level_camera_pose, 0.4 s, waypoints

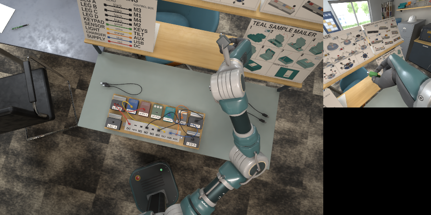R 201 621 316, -26 72 64, 91 -3 41, 1, tips 16 36 124, 16 58 125, 6 45 62, -10 43 55, -22 42 51. Base. Camera 2155, -1 99 16, 100 1 0
R550655329474572564591497541001t500500500i500500500m500500500r500500500l500500500 B500500500

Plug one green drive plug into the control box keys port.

R550655329474572565591496540000t501512496i502487496m500499501 B491480580
